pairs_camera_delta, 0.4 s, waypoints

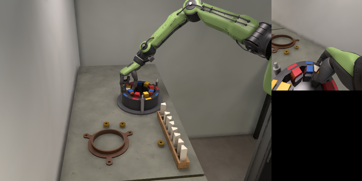R -38 -9 1282, 0 96 28, -97 6 -21, 17, tips 15 24 124, 15 70 125, 6 43 71, -10 41 64. Base. Camera 725, 2 -86 -50

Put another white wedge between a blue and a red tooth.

position x=+0 y=-2 z=-1 rotation rx=+0.0 ry=+0.1 rz=-0.2 grip=-1 thumb thumb_x=+0 thumb_y=+0 thumb_z=+0 index index_x=+0 index_y=+0 index_z=+0 middle middle_x=+0 middle_y=+1 middle_z=+3 ring ring_x=+0 ring_y=+0 ring_z=+2 | base forward=+0 left=+0 turn_left=+0.0
